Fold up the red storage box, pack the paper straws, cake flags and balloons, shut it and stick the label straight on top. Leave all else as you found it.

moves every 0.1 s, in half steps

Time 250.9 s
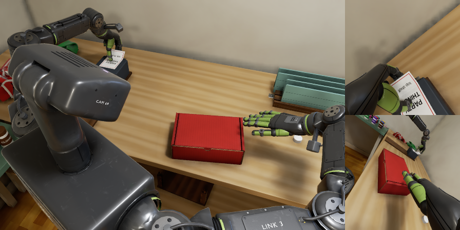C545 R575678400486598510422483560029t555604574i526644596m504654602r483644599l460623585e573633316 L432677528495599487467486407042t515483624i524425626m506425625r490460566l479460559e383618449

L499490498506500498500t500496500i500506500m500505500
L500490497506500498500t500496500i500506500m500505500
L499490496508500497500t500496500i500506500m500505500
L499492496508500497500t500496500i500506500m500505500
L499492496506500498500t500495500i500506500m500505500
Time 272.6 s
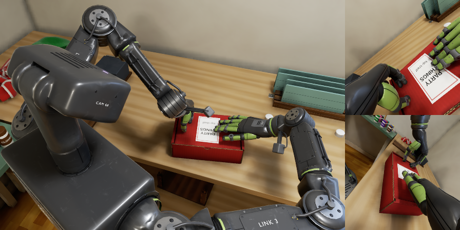C545 R554689407484598509415482550025t555604574i526643597m503644612r483644599l460623585e571640321 L508680425500600503472503404026t514474624i524433626m506433625r490460566l479461560e448595440

R446494545m502507493
R440500547m503507493
R453510535m502507493
R476520518m500506492 Lt500500501
R502524503m499504494 L495512496m500497501
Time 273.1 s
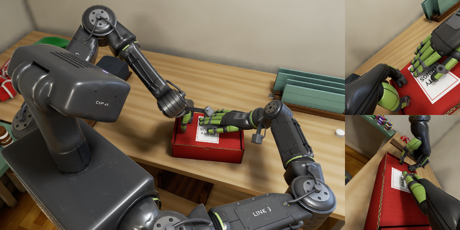C545 R543691416485599508415483550029t555604574i527643597m506654602r483644599l460623585e569640329 L508680425501600502472503404026t514474625i524433626m506433625r490460566l479461560e448595440

R525516496m498506492
R540510493m497506492 Lt501500500
R548506491m496505492 Li500499500
R550504490m499501497e501494504 Lt501501500
R546504491m501495506
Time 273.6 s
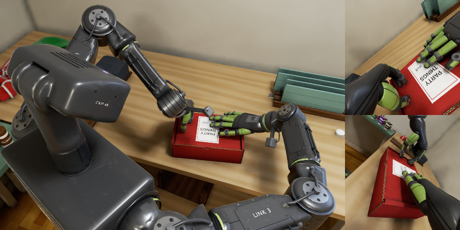C545 R554693414484598509415482550033t555604574i527644596m502659593r483647596l460623585e569642329 L508680424500600502472502404026t514473625i524432626m506432625r490460566l479461560e448595440

R532502493m502494509r499498502 Lt501501500
R515502496 Li500499500
Rm501494508 Li501500500
Rm501492509 Li500501500
Rm501494507 Lt501501500
Rm501495506 L496506498m499498501
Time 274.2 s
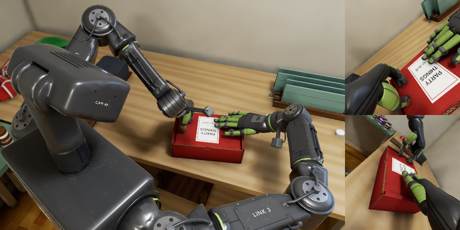C545 R556692414484598510415481550030t555604574i527644597m504655600r483645598l460623585e568641330 L508680425500600502472502404026t515473624i524432625m506432625r490460566l479461560e448595440

R503508498m501494506 L496496498
R502510496m501495505 L496484498
Rm500496504 L497470500m500500501
R504502495m499492508 L499464498m501502500
R504488495m498490510 L499466498m501502499
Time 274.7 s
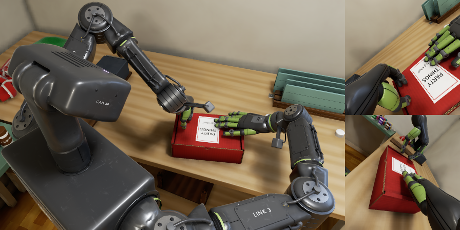C545 R556692414483598510415481550030t555604574i527644597m505655600r483645598l460623585e568641329 L508676424500600501472501404027t515474624i524433625m506431626r490460566l479461560e446592440

R506472495m498489511 L498470501
R509456496m498491510 L498472501
R512448496m499497504 L499476498
R510450497m501506495 L499480498
R508464497m501508492 L499486498
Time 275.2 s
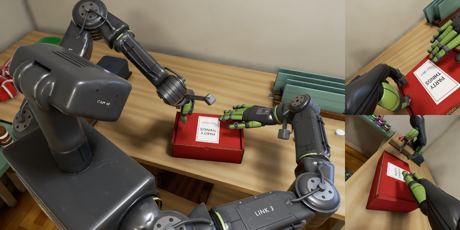C545 R559682414485598508415483550026t555604574i527643597m503647609r483642601l460623585e569636329 L508669424499600501472501404026t515474624i524433625m507433625r490460566l479461560e443589439

Rm501506493
Rm501503496 L497498500
hold
R497498500
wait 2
R497496500
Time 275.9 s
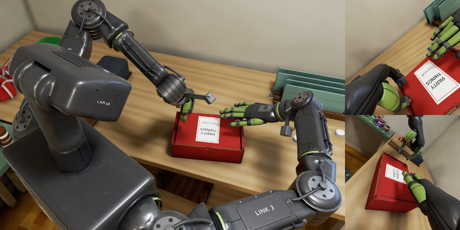C545 R560680413485599508415483550029t555604574i527643597m504653602r483642601l460623585e569636329 L508669424499600501472501404026t515474624i524433625m507433625r490460566l479461560e443589439

Re500494503
hold
R496498498
hold
R501498494 L494496499t500506500i500494500m500494500
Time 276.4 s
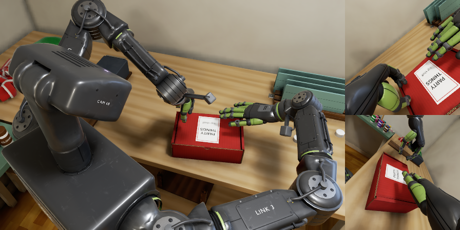C545 R560680413485599508415483550029t555604574i527643597m504653602r483642601l460623585e569635329 L508669424499600501472501404027t515474624i524433625m507432625r490460566l479461560e443589439

R517492480500504500500 L477490502t500518500i500482500m500482500e480488500
R536484461500508500500 L455480506t500520500i500479500m500479500
R554476442500514500500 L433472507
R564474432500516500500e514486435 L419468508
R572474426500518500500e513480438 L411466511
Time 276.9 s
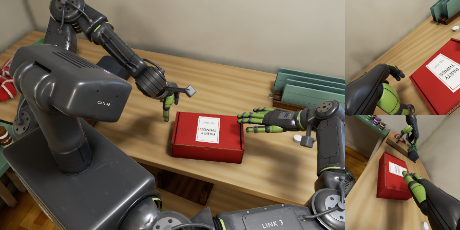C545 R573676400486598510421483559029t555604574i527643597m504653602r483642601l460623585e573633317 L492663426500600501472501404069t515495624i524411625m507411625r490460566l479461560e429585441

R571474427500516500500 L414466512
R561476437500514500500 L426470511
R544482452498510501500 L443478507
R525490474498506501500 L469488505
hold
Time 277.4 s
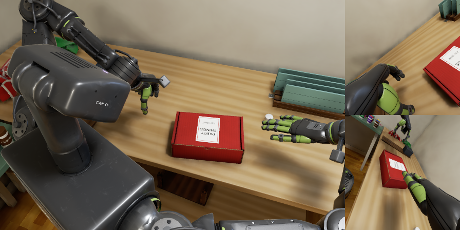C545 R585671388486598511428482566029t555604574i527643597m504653602r483642601l460623585e574631306 L478657428500600501472501404070t515495624i524411625m507410625r490460566l479461560e409585443

R497498500499500498500
R497498500 L499498498
hold
hold
hold
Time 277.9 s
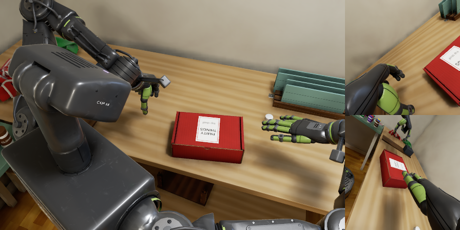C545 R586672388487598511427483567029t555604574i527643597m504653602r483642601l460623585e574631306 L478657428499600501472501404070t515495624i524411625m507410625r490460566l479461560e409585443

hold
hold
hold
hold
hold
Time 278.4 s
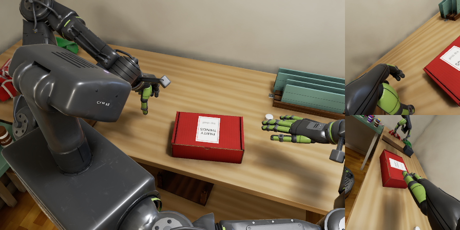C545 R586672388487598511427483567029t555604574i527643597m504653602r483642601l460623585e574631306 L478657428499600501472501404070t515495624i524411625m507410625r490460566l479461560e409585443

done
